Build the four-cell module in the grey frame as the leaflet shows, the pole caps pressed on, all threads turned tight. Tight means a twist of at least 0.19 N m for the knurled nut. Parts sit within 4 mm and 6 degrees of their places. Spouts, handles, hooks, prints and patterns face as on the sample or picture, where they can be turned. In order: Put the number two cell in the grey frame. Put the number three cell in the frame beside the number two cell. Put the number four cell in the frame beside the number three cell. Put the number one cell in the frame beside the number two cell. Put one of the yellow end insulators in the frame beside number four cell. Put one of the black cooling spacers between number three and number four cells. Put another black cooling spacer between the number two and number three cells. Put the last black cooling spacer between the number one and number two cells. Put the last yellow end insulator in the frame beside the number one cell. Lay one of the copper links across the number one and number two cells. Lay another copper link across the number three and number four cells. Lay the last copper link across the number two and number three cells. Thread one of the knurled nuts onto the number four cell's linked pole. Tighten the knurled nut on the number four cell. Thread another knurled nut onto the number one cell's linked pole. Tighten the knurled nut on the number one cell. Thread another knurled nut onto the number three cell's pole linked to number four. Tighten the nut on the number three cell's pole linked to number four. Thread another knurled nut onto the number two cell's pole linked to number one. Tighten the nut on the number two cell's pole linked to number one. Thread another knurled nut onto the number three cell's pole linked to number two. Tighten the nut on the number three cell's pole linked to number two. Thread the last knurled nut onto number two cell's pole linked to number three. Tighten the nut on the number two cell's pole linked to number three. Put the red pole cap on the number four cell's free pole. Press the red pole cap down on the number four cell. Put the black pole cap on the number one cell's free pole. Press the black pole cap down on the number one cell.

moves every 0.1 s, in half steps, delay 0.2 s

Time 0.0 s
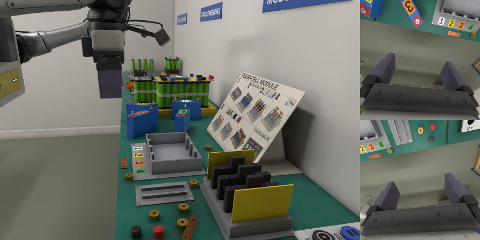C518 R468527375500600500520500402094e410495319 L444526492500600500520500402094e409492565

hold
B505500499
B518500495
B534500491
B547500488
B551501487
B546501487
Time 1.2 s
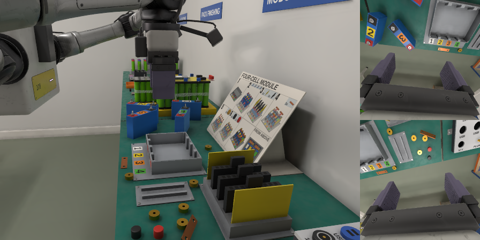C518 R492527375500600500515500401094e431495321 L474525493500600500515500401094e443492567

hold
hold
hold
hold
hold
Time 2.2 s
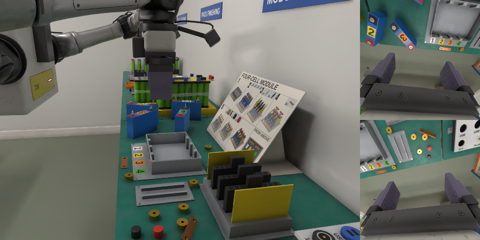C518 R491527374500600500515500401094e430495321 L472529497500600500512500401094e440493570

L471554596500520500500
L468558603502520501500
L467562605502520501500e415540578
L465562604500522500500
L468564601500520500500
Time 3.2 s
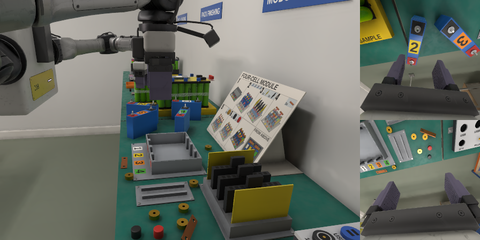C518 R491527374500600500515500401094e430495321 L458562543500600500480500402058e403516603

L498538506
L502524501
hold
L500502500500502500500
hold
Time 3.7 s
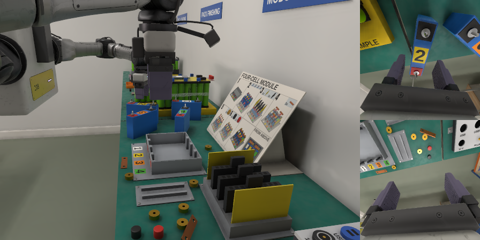C518 R491527374500600500515500401094e430495321 L457571545500600500479500402058e401520604

hold
L500520500e504500498
L500540500
L500552500
L498554499
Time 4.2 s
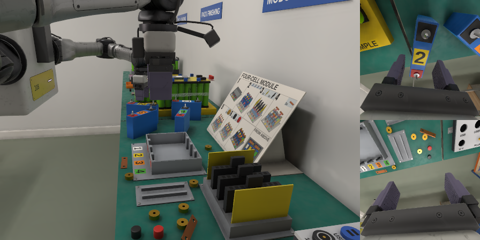C518 R491527374500600500515500401094e430495321 L457577545500600500478500402058e401520604

L498542499
L500526500
L500512500
hold
hold
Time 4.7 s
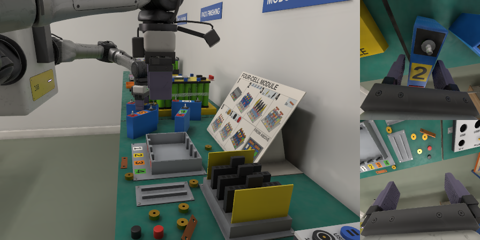C518 R491527374500600500515500401094e430495321 L457585545500600500478500402058e402524604

L499500502501500498471
hold
L500500500500500500500
hold
hold
hold
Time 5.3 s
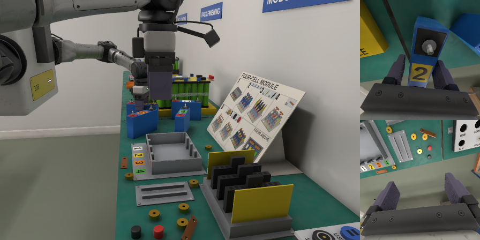C518 R491527374500600500515500401094e430495321 L457585545500600500478500402050e402524604

hold
hold
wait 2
L500484500
L500462500
L502428501
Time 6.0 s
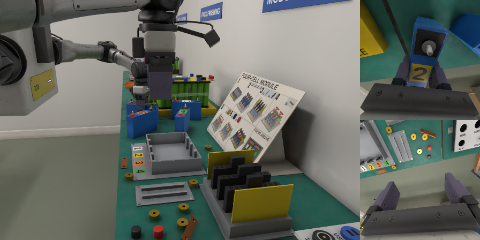C518 R491527374500600500515500401094e430495321 L457584545500600500479500402039e402524604

L503398502
Re500498500 L507384497e500456500
L509384489e509452497
L516402472498496499500e530462486
L525424452498492499500e551468476
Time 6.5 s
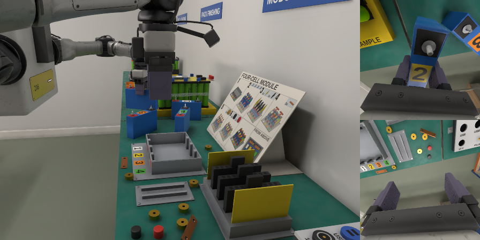C518 R491527374500600500515500401094e430495321 L457561544500600500478500402039e402515604

L535452428501488498500e573472464
L543474409501486498500e593482449
L549488396500486500500e602486435
L553496389498486499500e601488425
L551502390500484500500e595490417
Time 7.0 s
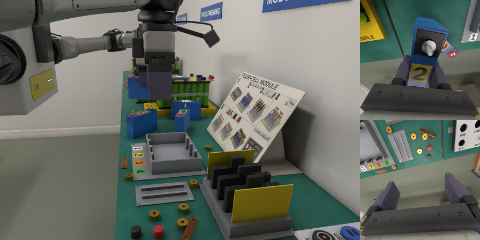C518 R491527374500600500515500401094e430494321 L466550523500600500489500401039e423509592

L550500391500484500500e589494412
L551500390499484497500e581498409
L553500389499484497500e575492401
L554502387500484500500e567496398
L551502390500484500500e558500397
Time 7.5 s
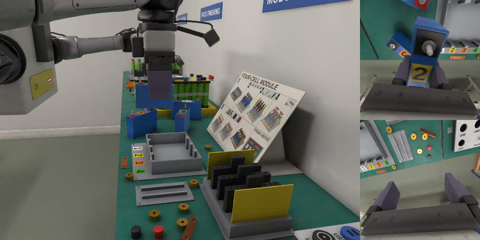C518 R491527374500600500515500401094e430495321 L479553493500600500505500400039e446509568

L548508393498486499500e549500396
L547516399498486499500e541504398
L541530419500488500500
L531544441501492498500
L519550467501494498500
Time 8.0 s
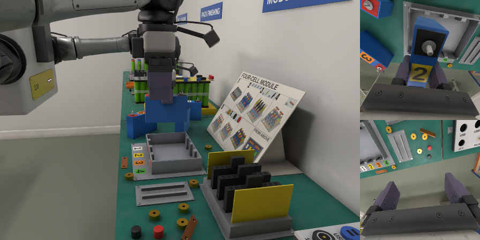C518 R491527374500600500515500401094e430495321 L492560464500600500519500402039e458511540

L510544485
L506530499
L503514502
L503502502
L503496499
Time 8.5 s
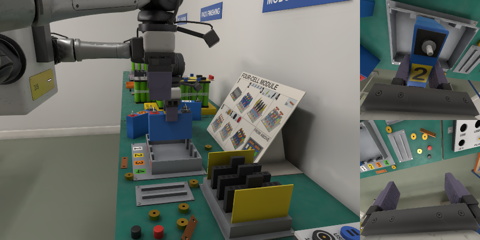C518 R490527374500600500515500401094e430495321 L493570461501600500521500402039e460518535

hold
hold
hold
L502492501
hold
L503490502
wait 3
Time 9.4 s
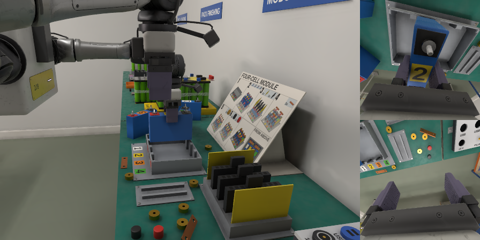C518 R490527374500600500515500401094e430495321 L494570461501600500520500402039e460518535

L500502500
L498510499
L498516499499500502500
L500516500
L503526499e499510502
L503534499e501514496
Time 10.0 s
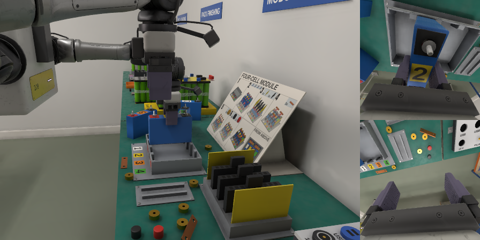C518 R490527374500600500515500401094e430495321 L493574461500600500520500402039e460521535

L502530501e499520497
L503520499e499514497
L503516499e499506502
L502514501500500500510
L502504501500500500507
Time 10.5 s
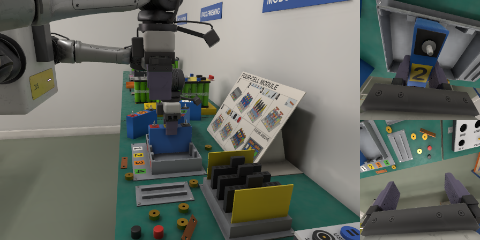C518 R490527374500600500515500401094e430495321 L493583461500600500520500402039e460525534

L502502501
hold
hold
hold
hold
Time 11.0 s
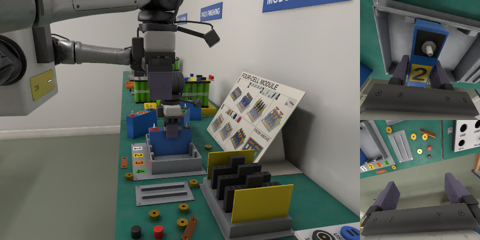C518 R491527374500600500515500401094e430495321 L494584461500600500520500402046e460525534

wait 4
L498500499
hold
L498500499
hold
hold
hold
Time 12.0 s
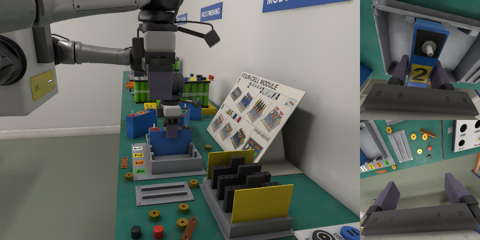C518 R491527374500600500515500401094e430495321 L493584461500600500520500402046e460525534

L500484500
L500464500500500500512
L502446501
L498438503500504500500
L493446510500514500500
L488466518500526500500
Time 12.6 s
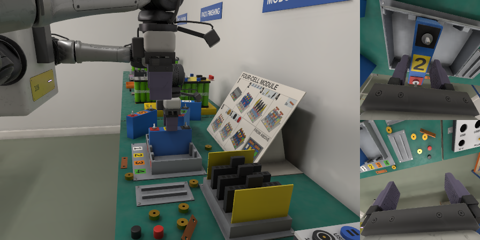C518 R491527374500600500515500401094e430495321 L493574461500600500519500402051e460520535

L478484533500546500500e491482535
L470494545500564500500
L464498555500578500500
L459498562500586500500
L458498564502590501500
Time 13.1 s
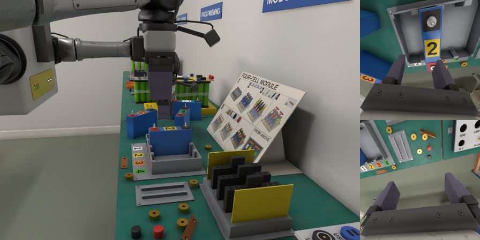C518 R491527374500600500515500401094e430495321 L487569471500600499472500404058e456517547

L458498564502590501500e470492564
L458498564500590500500e465490568
L458498564500590500500
L458498564502592501500
L458500564502590501500
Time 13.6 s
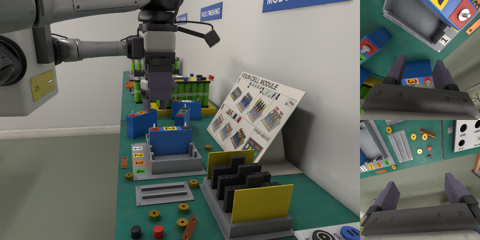C518 R491527374500600500515500401094e430495321 L475568490501600499406500465058e448515565

L459498562500588500500
L462498559500584500500e454492556
L467498550502574501500
L473500542502562501500
L479506532500548500500
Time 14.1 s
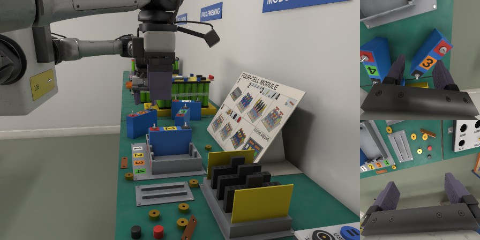C518 R491527374500600500515500401094e430495321 L465568504500600500406500533058e436515580

L485512523500534500500
L491516513500520500500
L496516507
L499510502
hold
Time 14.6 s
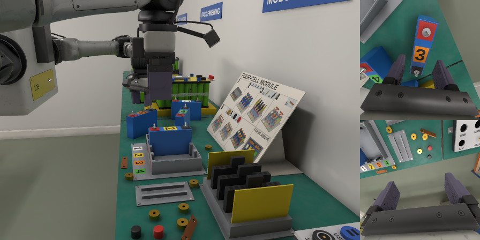C518 R491527374500600500515500401094e430495321 L462571510500600500419500558058e431517585

hold
L501520498
L501540498
L500554500502500501500
L499554502
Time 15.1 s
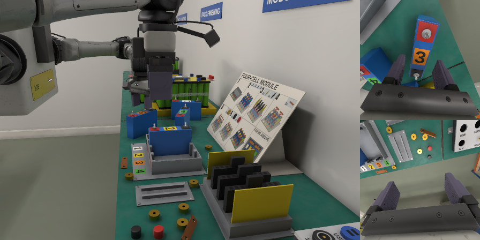C518 R491527374500600500515500401094e430495321 L462575510500600500419500558058e431520585

L500542500
L500526500
L500512500
hold
hold
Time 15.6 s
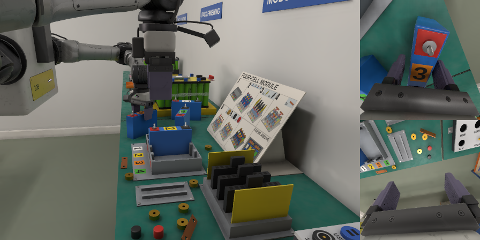C518 R491527374500600500515500401094e430495321 L462585510500600500419500558058e432525584

L500500500500500500471
hold
hold
hold
hold
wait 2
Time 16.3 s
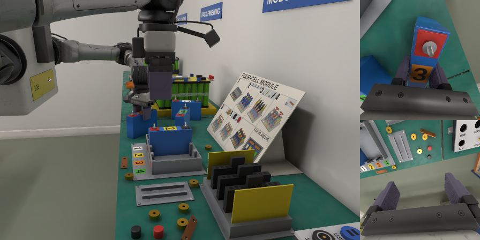C518 R491527374500600500515500401094e430495321 L462585510500600500419500558039e432525584

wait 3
L503500499
hold
hold
L503482499
L504460498
L507428493500492500500e504456501
Re500496500 L512402486500482500500e511446490
L522398467499464497500e525450476
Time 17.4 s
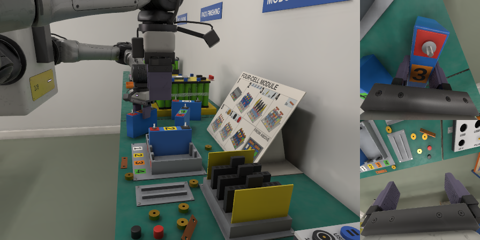C518 R490527374500600500515500401094e430495321 L462580509499600500418499557039e432521584

Re500502500 L531414449499446497500e542454458
L537440436500436500500e548464445
L538458434500430500500e547476442
L537466436500430500500e544478440
L539472437500430500500e541480438
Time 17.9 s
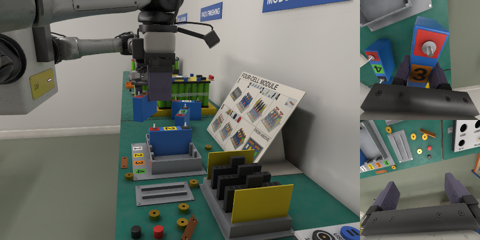C518 R491527374500600500515500401094e430495321 L468561498499600500401499516039e442511573

L537474436500428500500e538480434
L538470434501428498500e534480436
L538472434501430498500e532480433
L538472434499428497500e529478430
L537472436498428499500e524478434
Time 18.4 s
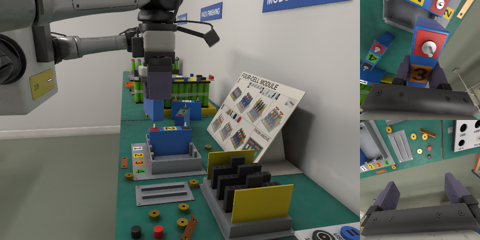C518 R490527374500600500515500401094e430495321 L478555480499600501413499451039e453506555

L537472436500428500500e522480430
L539472437500430500500e519478427
L537474436500430500500e515480429
L536480438501430498500e513486429
L535490439501434498500e511492428
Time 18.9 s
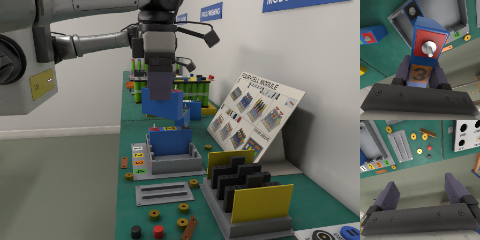C518 R491527374500600500515500401094e430495321 L489549461499600500469500405039e458502536

L532512447500442500500e509504439
L526534457500452500500e507520452
L518560473500468500500e507532467
L509574487500484500500e505540484
L504568498e504534493
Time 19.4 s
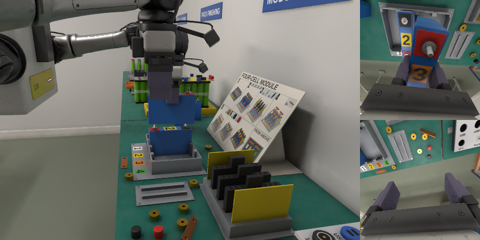C518 R491527374500600500515500401094e430495321 L496554448499600500516500401039e461505520

L502554501e502530501
L503532502500500500500e501520503
L502516501e501508498
L502504501e501502498
hold
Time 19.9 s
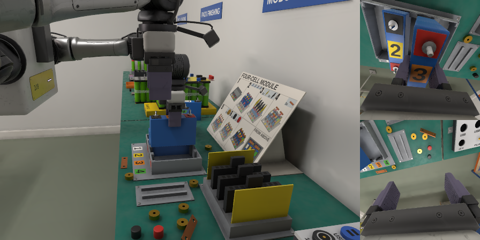C518 R490527374500600500515500401094e430495321 L496570447499600500520500402039e461513519

hold
hold
L502500501
L503508502
L502514501
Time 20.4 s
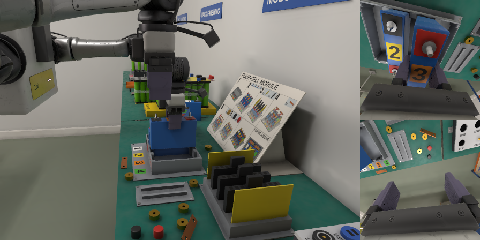C518 R490527374500600500515500401094e430495321 L496571447499600500520500402039e461513519

L503516499
L503526499
L503536499
L502530501e501510498
L502520501
